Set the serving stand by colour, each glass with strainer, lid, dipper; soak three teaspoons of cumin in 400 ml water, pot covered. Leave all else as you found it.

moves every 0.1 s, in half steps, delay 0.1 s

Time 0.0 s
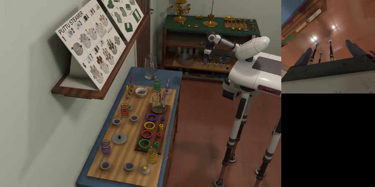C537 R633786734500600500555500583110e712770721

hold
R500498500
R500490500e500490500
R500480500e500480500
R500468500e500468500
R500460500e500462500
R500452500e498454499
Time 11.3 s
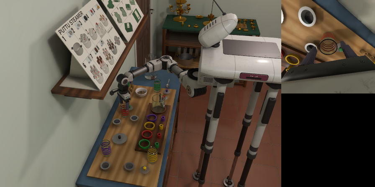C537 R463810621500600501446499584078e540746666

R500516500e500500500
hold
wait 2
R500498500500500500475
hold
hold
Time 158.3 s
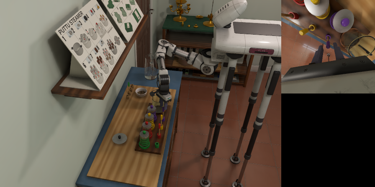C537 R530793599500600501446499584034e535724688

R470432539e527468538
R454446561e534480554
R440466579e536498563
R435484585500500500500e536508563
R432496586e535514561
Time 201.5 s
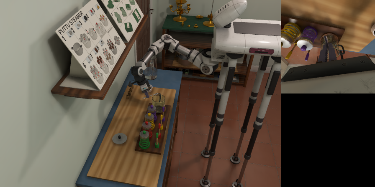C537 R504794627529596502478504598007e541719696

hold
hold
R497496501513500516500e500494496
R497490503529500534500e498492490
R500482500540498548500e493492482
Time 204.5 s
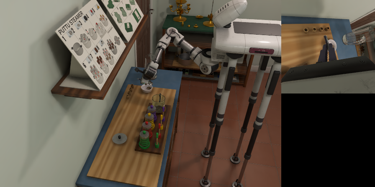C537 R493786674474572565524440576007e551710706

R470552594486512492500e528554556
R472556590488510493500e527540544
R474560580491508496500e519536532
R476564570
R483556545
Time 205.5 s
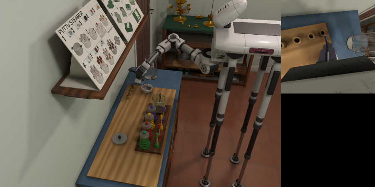C537 R485809702484579559528446580007e558729721

hold
hold
R501516507
R504534515
R503544514e500516504
R500538504
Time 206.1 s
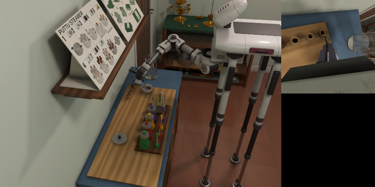C537 R485812703484579559528446579007e558731722

R503526488500500496500
R508516475499500491500
R509508469499500491500
R510504467
R512500468500500500500
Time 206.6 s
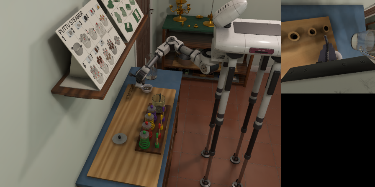C537 R487819699488580559525445580007e554735719

R513496471498498504500
R506498481488494502500
R499502491476488494500
R496506498467486486500e535502530
R494506498464484482500
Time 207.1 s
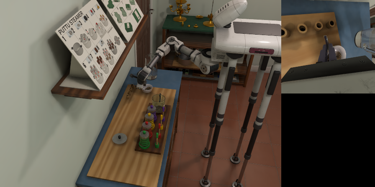C537 R488819694486584552521451585007e557735721

R494504498463484480500
R494506498462484477500
R496506500462488473500
R495506502461490470500
R494506504461492468500
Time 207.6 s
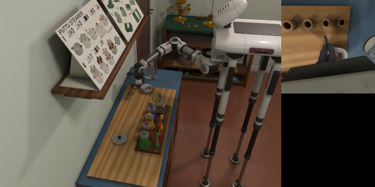C537 R487821694502598518502482598007e562742727

R494506508467494466500
R495506511476496466500e459526469
R497502507484498467500e457514464
R502482494493498480500
R508458477499496493500
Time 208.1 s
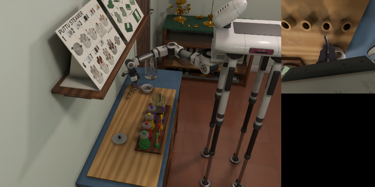C537 R486822696528596495497506600007e556748721

R515442450500494500500
R522444429500494500500
R524448414502492501500e494470493
R527454412503492499500e491470490
R528456410500492500500e484468482
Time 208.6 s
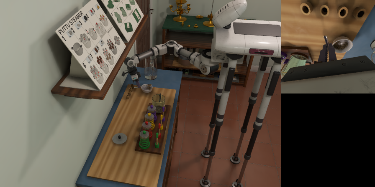C537 R490808680530595497491506599007e553740719

R528462410500492500500
R526462409500492500500
R526460409500492500500
R527464407500492500500
R527466407502492501500e472478464
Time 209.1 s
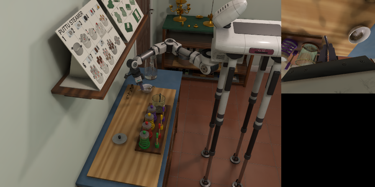C537 R497798657530595499485505599007e548736713

R528468405502492501500e470476459
R528472405500492500500e468480453
R525482413500494500500e470488454
R522492424500496500500
R516504448
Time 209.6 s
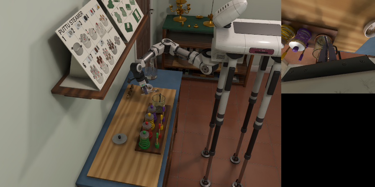C537 R503792635529596502479504598007e542731704

R508512471
R502512490
hold
hold
hold
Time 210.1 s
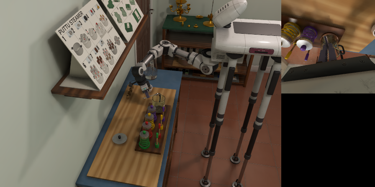C537 R505794627529596502478504597007e539732700

R496494498513500516500
R493488497529500534500
R495482496541500546500
R502482496545500552500e499414447
R505482498548500555500e495422435
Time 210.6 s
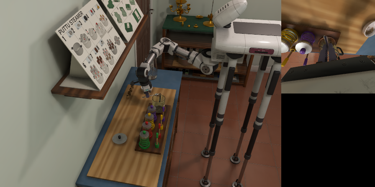C537 R504791627510598519479484596007e539724696

R507480494547500557500e485456428
R510482491546500555500e478476419
R510486491545500552500
R512488492542500549500
R513490490536500542500e490478402
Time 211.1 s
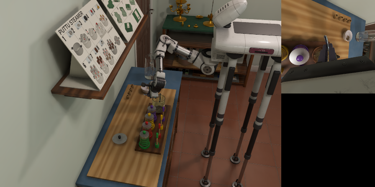C537 R506786625463572558501437578007e535711672

R510494491529500534500e493484414
R508496492522500525500e495494435
R506498496513500514500
R503496499506502507500
R499476508
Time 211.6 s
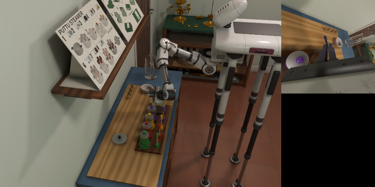C537 R508785623449549571517425564007e533709658

R496458520498506499500
R489456552493516497500
R482468583488526497500e522484590
R476490605485532496500e526494602
R477510610485534496500e526502601
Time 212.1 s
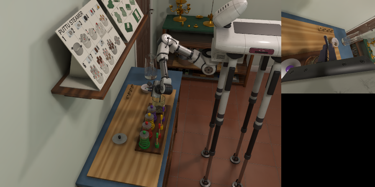C537 R506777633457552574523428565007e537704669

R478526608485534496500e527508590
R476532605485532496500e525514583
R476536605485532496500e528518577
R477538603485532496500e527522573
R478540602485532496500e527526568
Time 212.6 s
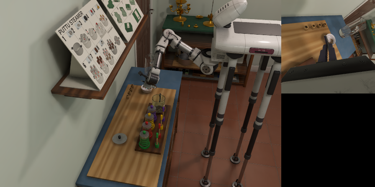C537 R501783661481564574540436565007e544707692

R476538601485532496500e527526564
R476540601485532496500e526530557
R474540600485532496500e524532552
R476544601485530496500e520536545
R476546596485528496500e516538539
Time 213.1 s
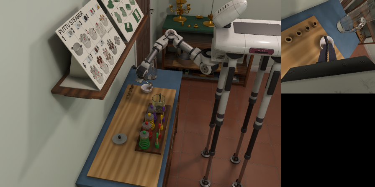C537 R495793687504574567555442560007e550714707

R476550592490520498500
R477552584494512499500
R484546558
R490536533
R495524511
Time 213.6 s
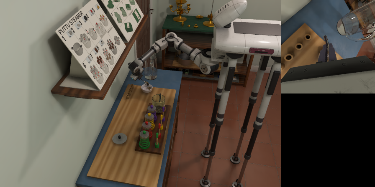C537 R490805709516579559563446555007e553724715

R499516502
hold
hold
hold
hold
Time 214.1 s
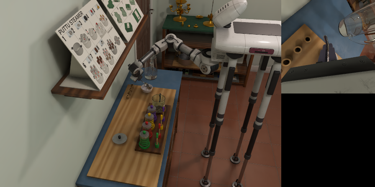C537 R489809711516579559563446556007e553727716

R505518509e500500500
R511534516e502510505
R510542513
R503538503
R496528489497500497500
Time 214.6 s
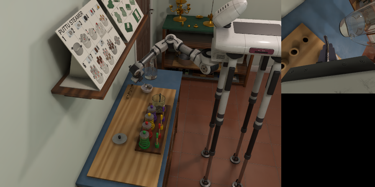C537 R491815713516579559563446556007e552730716

R493516475496500494500
R492508468496500494500
R494506469498500495500
R495500467500500500500
R496496468501500507500
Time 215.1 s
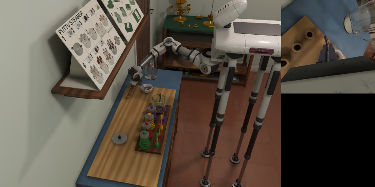C537 R489819707519580557561445557007e549733713

R496498479492494509500e509490508
R496502494477490508500e526490526
R496504500463486504500
R496506500458484502500
R494506499457484499500
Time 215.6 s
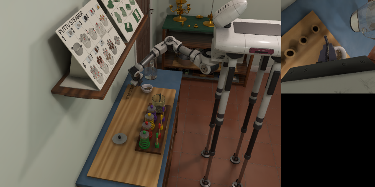C537 R488819703512587547560456567007e553732717

R493504501455486498500
R495504502451488497500e536528533
R496506505450490494500
R497506507451492492500
R498506510453494488500
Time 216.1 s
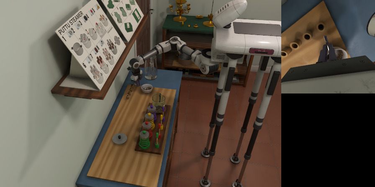C537 R487821704511599510550486586007e563739727

R502506512461496483500
R503500508469498480500
R503478499483498484500
R504452486494494493500
R510436461503488499500e501456498
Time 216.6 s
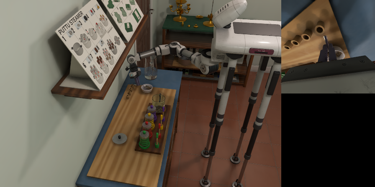C537 R487820705524595479547507588007e562749727

R516434437502482501500e501452498
R521444420502476501500e494460493
R523452412500474500500e491472492
R524464408500472500500e482482486
R522468407500472500500e476476479
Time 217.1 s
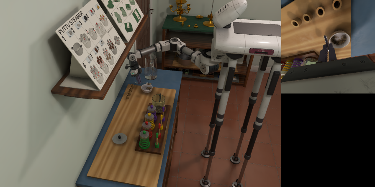C537 R492804687527595486530506595007e560738725

R524476404500472500500
R522474403500472500500
R521476405502472501500
R523478405502472501500e464482463
R524478404500472500500
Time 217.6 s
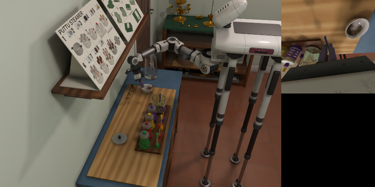C537 R497799665529595493508505600007e554735719

R522478403500472500500
R522480403500472500500
R521482405502474501500e460484446
R521486411500480500500
R518492423500488500500
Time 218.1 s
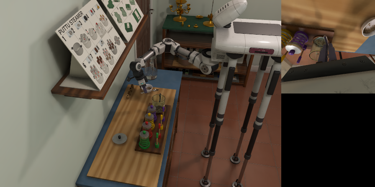C537 R502793640529596501483504598007e544732707

R512502446
R507508468
R504506486
hold
R500500500
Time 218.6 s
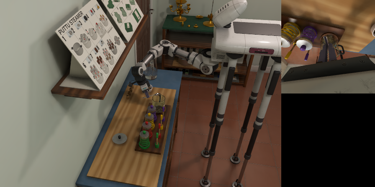C537 R505793627529596503478504597007e539732700

hold
R498500499503500503500
R496496500514500517500
R494490499528500532500e500444476
R498484499539500545500e501424463
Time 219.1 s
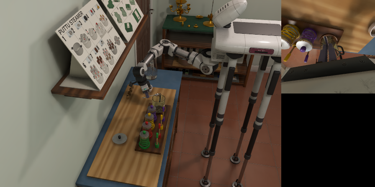C537 R504793627518598512478492597007e539727698

R502482496545500552500e499416447
R506482496548500555500e491440440
R507482494548500555500e482464429
R509484493546500555500
R510484491544500554500
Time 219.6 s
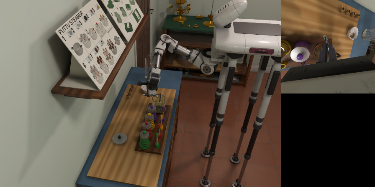C537 R505788626474583550493447585007e536713682

R513486490540500548500
R513490490536500542500
R510494491529500534500
R508496492521500527500
R506498496513500514500
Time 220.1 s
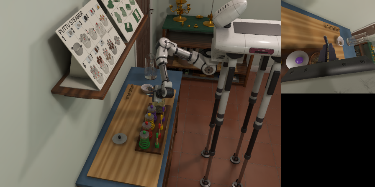C537 R508785624451554569514427567007e533710664

R503496499508500506500
R498478504504498502500e510478502
R490456513501492498500e522458525
R477450534497476492500e536446568
R463462556496460485500e539468626
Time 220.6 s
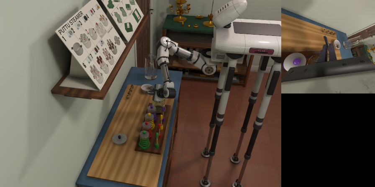C537 R507779625446548569514424564007e535707661

R458488571495448482500e541510668
R459510576495444482500e548550686
R466528575495444482500e565576689
R472534575495444482500e587588681
R480540576495444482500e615568663
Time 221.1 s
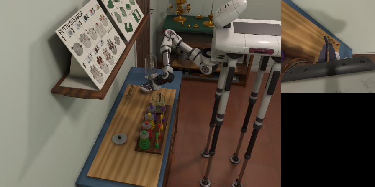C537 R497781645430563534468429563007e551716709

R488544578495444482500e638538635
R497548577496444483500e649520610
R502550577495442481500e647510583
R511556576495442481500e638496559
R514556578495446482500e616482535
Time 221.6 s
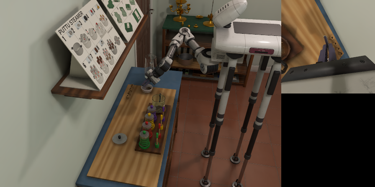C537 R496792663433574501433439542007e580722733

R520558576497460488500e592512529
R518556571497474492500e569528523
R514550549e540532517
R508538527e516520509
R503526508
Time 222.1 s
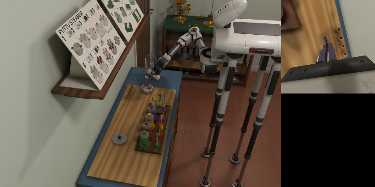C537 R501806680441579482420446525007e601725740

R501516503
R499506502
R500502500
hold
hold
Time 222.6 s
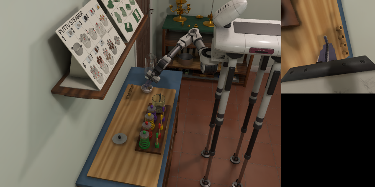C537 R501809680441579483420446525007e601727741

R497518497
R493534495
R493542497
R498538499
R512526503502500501500
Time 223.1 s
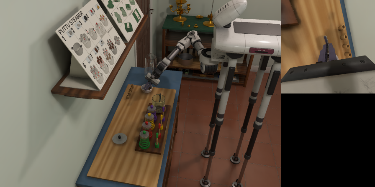C537 R500817680441579482420446525007e599735742

R523514508506500501500
R530508511508500501500
R532506512
R531500513498502499500
R529496513495500496500
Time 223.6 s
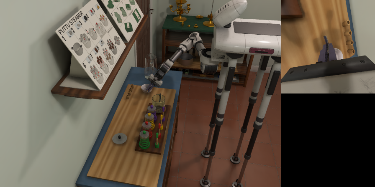C537 R506819682441579486420444522007e604737743

R521500507499494487500
R509506499508488477500
R502508496516484468500e423424471
R502508496519484465500e428462475
R504506495523484462500e432488482
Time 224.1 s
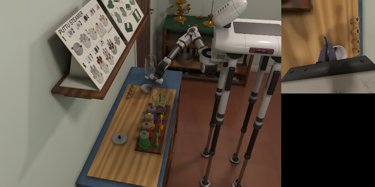C537 R510820683457589486410458513007e599724740

R504506495527484464500
R501506494529486462500e413500469
R498508495532490461500e407508464
R496508494534492462500e401502453
R493508495536494467500e398488439
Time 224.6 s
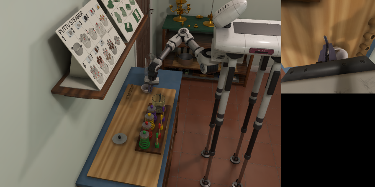C537 R510821682489599506401489497007e579723733

R491506496536496476500
R491500496535500485500
R493476491523506492500e462506473
R497450481510516498500e490504493
R499440467502530501500e494492493
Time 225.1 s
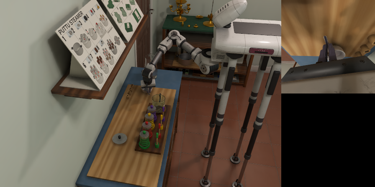C537 R508817679506595531400506499007e559722720

R498442454500542500500e483486479
R497450442500550500500e476508481
R497456440500552500500e473518482
R498462443500552500500
R499466441500550500500
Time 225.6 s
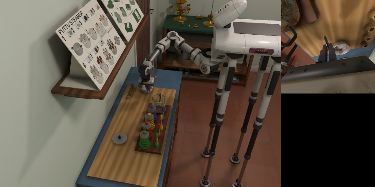C537 R507805667516595527407505536007e555722716

R497468440500550500500
R497470440500550500500
R497472440500550500500e479488469
R497474440500550500500
R496474439502552501500
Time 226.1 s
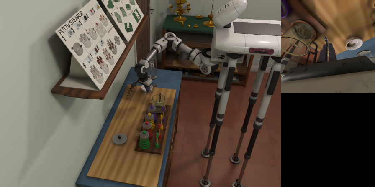C537 R506798651525595517431505573007e549721709

R496476439500552500500
R496478439499550502500e485488474
R496482439499548502500e487486475
R496486437500540500500
R495494441500530500500
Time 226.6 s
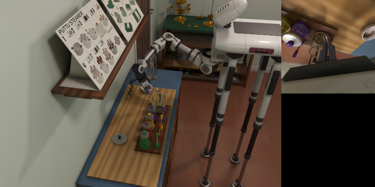C537 R505792634529596504472504596007e543718700

R496506455500516500500
R498514475
R499512491
hold
hold
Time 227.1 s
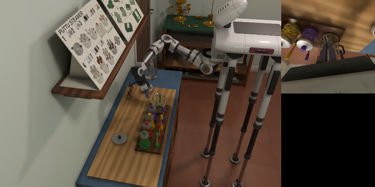C537 R504794628529596502479504598007e541720697

hold
hold
R498494499514500517500e501490494
R496488498529500534500e498488488
R499482497540498548500e492488477
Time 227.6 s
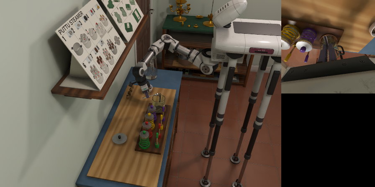C537 R504793628522597508479497598007e541719697

R501480498545500552500e490478463
R505480498548500555500e485472448
R509480495548500555500e481474433
R510484491546500555500
R510486491544500554500
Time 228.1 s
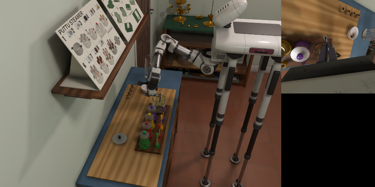C537 R505788626478586546491451587007e538714686

R511488490542500549500
R513490490536500542500
R510494491529500534500
R509496493521500527500
R506498496513500514500
